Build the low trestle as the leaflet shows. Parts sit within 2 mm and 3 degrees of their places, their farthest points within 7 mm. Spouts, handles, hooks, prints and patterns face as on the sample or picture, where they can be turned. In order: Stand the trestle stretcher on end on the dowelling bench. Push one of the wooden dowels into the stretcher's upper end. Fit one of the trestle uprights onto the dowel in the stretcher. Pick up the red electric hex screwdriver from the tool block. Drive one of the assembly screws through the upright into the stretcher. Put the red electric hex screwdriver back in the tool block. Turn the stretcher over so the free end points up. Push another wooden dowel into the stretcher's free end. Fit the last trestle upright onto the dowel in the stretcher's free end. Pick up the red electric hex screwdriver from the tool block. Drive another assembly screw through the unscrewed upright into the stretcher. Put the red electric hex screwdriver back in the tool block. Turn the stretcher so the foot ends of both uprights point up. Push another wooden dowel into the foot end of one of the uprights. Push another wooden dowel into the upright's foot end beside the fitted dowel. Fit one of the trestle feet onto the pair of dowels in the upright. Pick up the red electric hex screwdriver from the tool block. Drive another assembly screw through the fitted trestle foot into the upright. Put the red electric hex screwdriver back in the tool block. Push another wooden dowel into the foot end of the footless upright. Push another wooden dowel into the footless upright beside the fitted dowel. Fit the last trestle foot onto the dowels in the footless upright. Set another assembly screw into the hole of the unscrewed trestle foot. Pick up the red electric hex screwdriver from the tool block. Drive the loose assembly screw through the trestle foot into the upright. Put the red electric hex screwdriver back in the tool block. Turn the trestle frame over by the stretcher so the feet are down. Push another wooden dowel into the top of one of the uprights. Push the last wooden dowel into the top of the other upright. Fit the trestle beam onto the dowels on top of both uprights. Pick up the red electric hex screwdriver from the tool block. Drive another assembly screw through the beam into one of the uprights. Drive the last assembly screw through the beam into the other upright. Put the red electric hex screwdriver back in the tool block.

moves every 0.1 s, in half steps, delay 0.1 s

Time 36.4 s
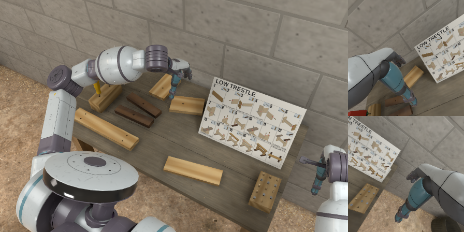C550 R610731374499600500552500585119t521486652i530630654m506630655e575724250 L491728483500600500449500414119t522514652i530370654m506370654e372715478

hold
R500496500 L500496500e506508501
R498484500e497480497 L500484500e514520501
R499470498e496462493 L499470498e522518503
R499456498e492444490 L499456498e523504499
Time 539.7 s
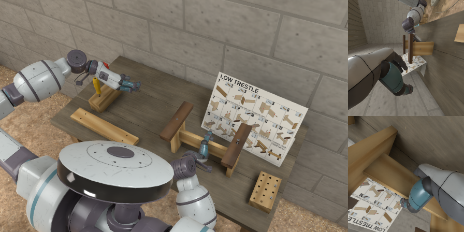C550 R523781450543483589507599515024t522529650i529580651m507566651e524819310 L431735500564559550435506576057t521481653i529404654m506403654e307702413

L412500557496492509500
Rt502543486i500483496m500492497 L412500557498492510500
L412500559498492510500
L412500559496492509500
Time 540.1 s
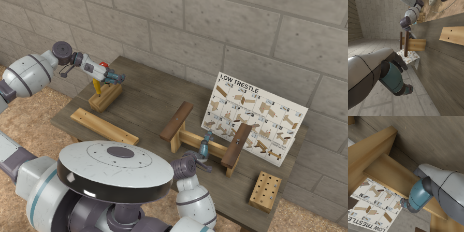C550 R523781450543483589507599515024t522529650i530581651m506566651e524819310 L411735513557564552430504572057t521481653i529404654m506403654e306700412

L414500560496490509500
L414500560496490509500
L412500557496492509500
L426514558498492508500
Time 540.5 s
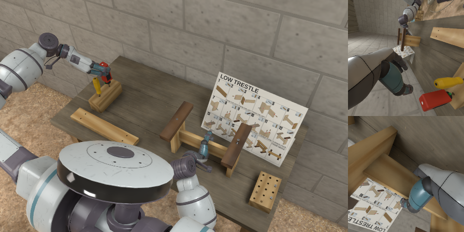C550 R523781450543483589507599515024t522529650i530581651m506566651e524819310 L391735525550569553426502567057t521481653i529404654m506403654e308702415

L453534559499492506500
L482546549499494506500e523522532
L504544534e519516525
L512528517e511508515
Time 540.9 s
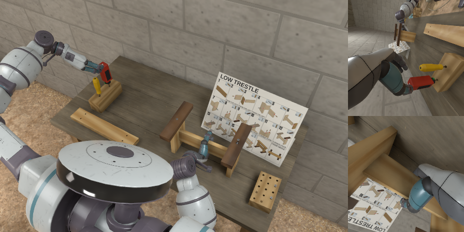C550 R523781450543483589507599515024t522529650i530581651m506566651e524818309 L386744536546571553424501565057t521481653i529404654m506403654e312707421

hold
hold
L500502500
L500502500
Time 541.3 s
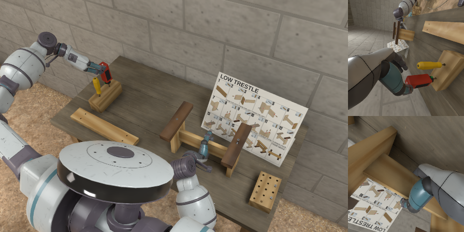C550 R523781450543483589507599515024t521529650i530581651m506566651e524819310 L386745536546571554424500564057t521481653i529404654m506403654e313707422

hold
hold
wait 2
L505512505
L511524513
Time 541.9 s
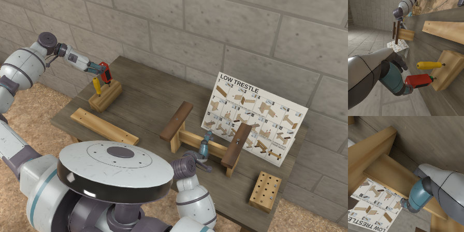C550 R523781450543483589507599515024t521529650i530581651m506566651e524819310 L386745537546571554424500564057t521481653i529404654m506403654e313708422

L518536521
L519540523500498500500
L520538521
L518532519
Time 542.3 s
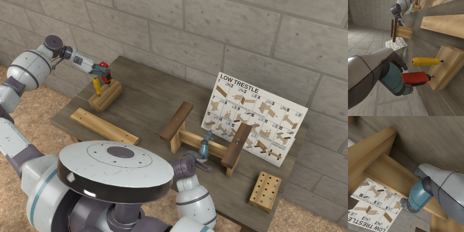C550 R523781450543483589507599515024t521529650i530581651m506566651e524819310 L390754541545571554423500564057t521481653i529404654m506403654e317712426

L515526516
L511522513
L504512507
hold
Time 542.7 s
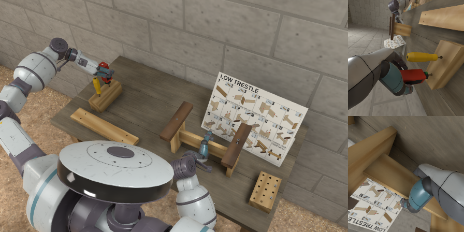C550 R523781450543483589507599515024t521529650i530581651m506566651e524819310 L393758544545571554423500564057t521481653i529404654m506403654e320715429

hold
Lt500497500i500502500m500502500
Lt500493500i500505500m500505500
hold
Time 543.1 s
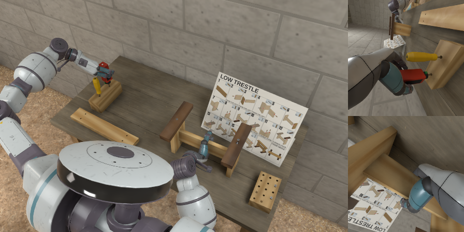C550 R523781450543483589507599515024t521529650i530581651m506566651e524819310 L392758544545571554423500564052t522478653i529406654m506405654e320715429

Lt500495500i500505500m500505500
Lt500496500i500505500m500505500
Lt500496500i500505500m500505500
Lt500501500i500505500m500505500
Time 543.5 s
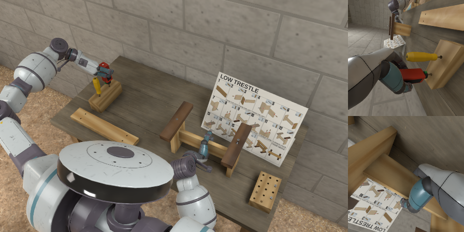C550 R523781450543483589507599515024t521529650i530581651m506566651e524819310 L392758544545571554423500564040t522473654i529412654m506412654e320715429

Li500505500m500505500
Lt501481496i500510498m500505499
Lt504460487i500521493m500509496
Lt506446477i500530488m500514494
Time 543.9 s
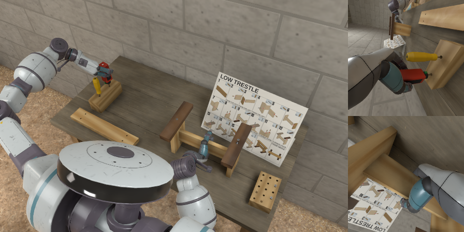C550 R523781450543483589507599515024t521529650i530581651m506566651e524819310 L392758544545571554423500564036t522471653i529415654m506414654e320715429

Lt506450479i500531488m501516494
Lt506450478i500533487m501518493
hold
hold
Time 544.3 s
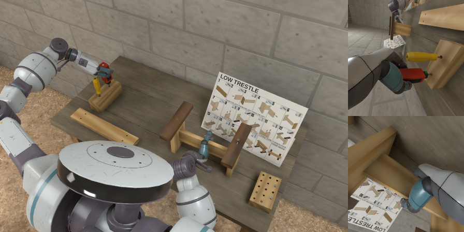C550 R523781450543483589507599515024t521529650i530581651m506566651e524819310 L393758544545571554423500564035t522470653i531415654m506414654e320715429

L500482500
L500460500
L500438500
L500426498
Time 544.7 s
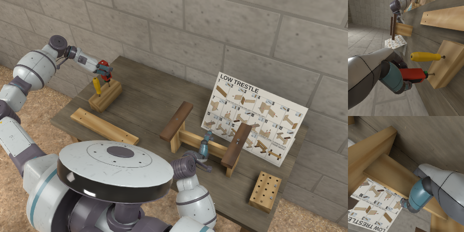C550 R523781450543483589507599515024t521529650i530581651m506566651e524819310 L393749544545571554423500564035t522470653i532415654m507414654e320713429

L503416497
L510414492e502478507
L536430472500502500500
L561448451
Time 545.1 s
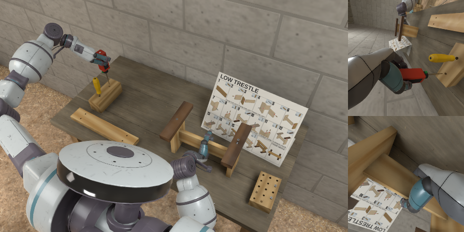C550 R523781450543483589507599515024t521529650i530581651m506566651e524818310 L396734542545571554423500564035t522470653i532415654m507414654e319709429

L575464438500504500500
L577466436
L579470437500504498500
Rt504543486m500493498 L579470437499504498500
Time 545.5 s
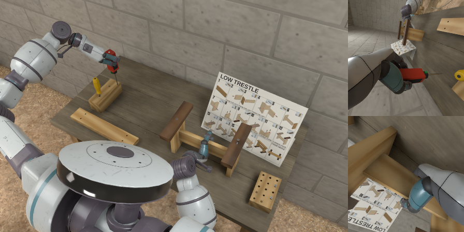C550 R523781450543483589507599515024t521529650i530581651m506566651e524818310 L413727528546571554425499566035t522470653i532415654m507414654e316708426

L579470435499506498500
L581470435
L581470437500504500500e506496508
L579468437500504500500e511494513
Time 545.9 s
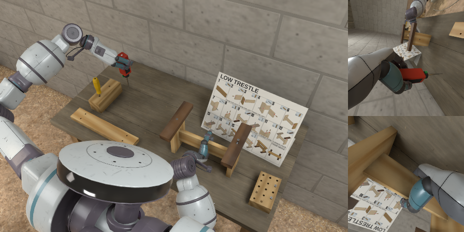C550 R523781450543483589507599515024t522529650i530581651m506567651e524818310 L431721514547571552426500567035t522470653i532415654m507414654e317707427

L577468436500504498500
L579470435499504498500
L579470435499506498500
L579468437
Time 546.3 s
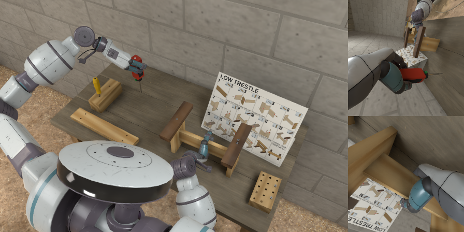C550 R523781450543483588507599515024t522529650i530581651m506567651e524818310 L448715500549571551428500569035t522470653i532415654m507414654e321708431

L578468439500504500500e530500530
L579470437500504500500
L579468437500504498500
L579470437499504498500
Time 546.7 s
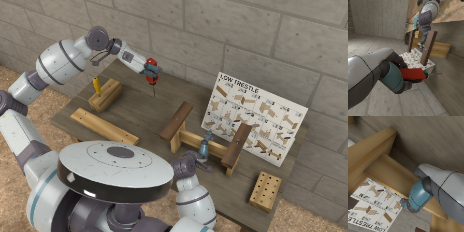C550 R523781450543483588507599515024t522529650i530581651m506567651e524819310 L468707485550571550430500571035t522470653i532415654m507414654e329708438

L579470437499504498500t507450478i498534487
L579470435500504500500e552492539
L577468436500504500500
Rm501491497 L577470434500504498500
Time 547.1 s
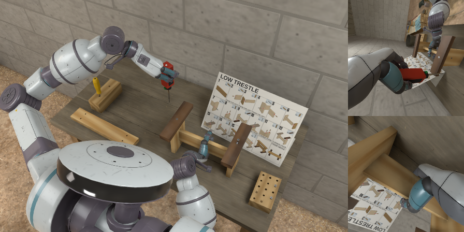C550 R523781450543483588507599515024t522529650i530581651m506567651e524818310 L483702473551571548431500573035t523470653i533415654m507414654e341707447

L579476435500506498500
L579474437e573488540
L581478435500504500500e575484539
L582482433500504500500e580480536
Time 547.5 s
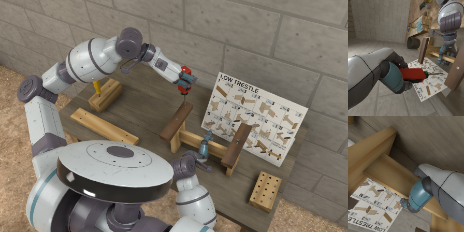C550 R523781450543483589507599515025t522529650i530581651m507567652e524819310 L501697459553571547433500575035t523470653i533415654m507414654e357705456

L581486435e583482532
L579488435500504498500e584484528
L580494433e582486526
L580496433500504498500e589484521
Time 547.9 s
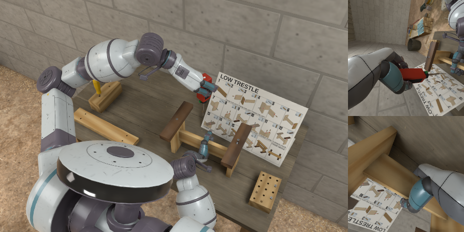C550 R523781450544483588507599515025t522529650i530581651m507567652e524819310 L519695445554571546435500576035t523470653i533415654m507414654e376701462

L582496433498504500500e590486520
L581498435498504500500e591488516
L574508440500504498500e584492510
L564514449e568496506
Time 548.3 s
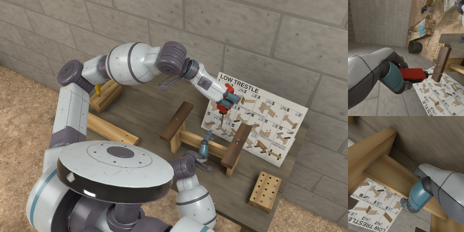C550 R523781450544483588507599515025t522529650i530581651m507567652e524818310 L537696431555571544437501578035t523470653i533415654m507414654e396698466

L543522465500502498500
L523524481
L508514494
L500504498
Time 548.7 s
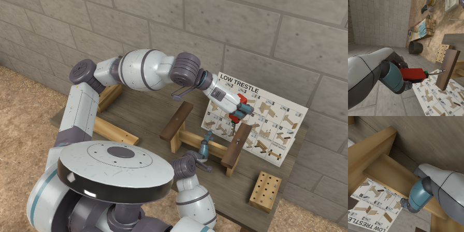C550 R523781450544483588507599515025t522529650i530581651m507567652e524819310 L543700426556570544437501578035t523470653i533415654m507414654e403699466

Rm500490495
hold
Lt507450478i496534486
Rm500492497
hold
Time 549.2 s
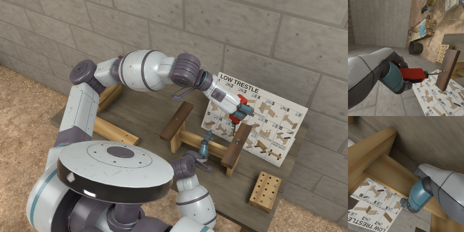C550 R523781450543483589507599515024t522529650i530581651m506565650e524819310 L543700426556570544438501578035t524470653i532415654m507414654e403700466

hold
L512500495
L521502489
L524506487
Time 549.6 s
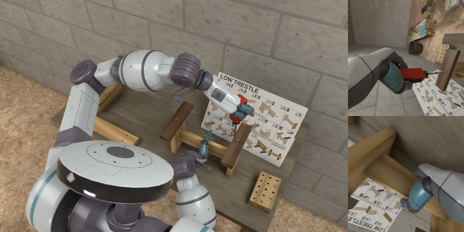C550 R523781450543483589507599515024t522529650i530581651m506566651e524819310 L546701425556570544438501578035t524470653i532415654m507414654e406700466

L517510490
L507512496
L500510498
L498504500
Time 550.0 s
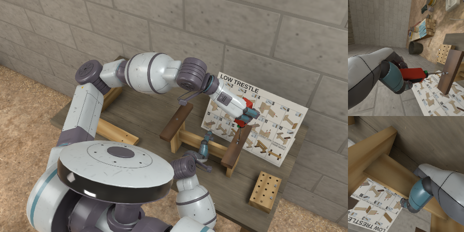C550 R523781450543483589507599515024t522529650i530581651m506566651e524819310 L548703424556570544437501578035t524470653i532415654m507414654e408701466

hold
hold
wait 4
L495500503
L492500506
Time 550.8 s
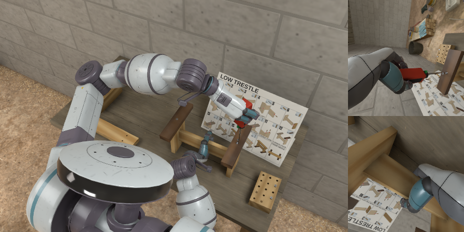C550 R523781450543483589507599515024t522529650i530581651m506566651e524819310 L548704424556570544438501578035t524470653i532415654m507414654e408701466

L495498505
hold
hold
hold
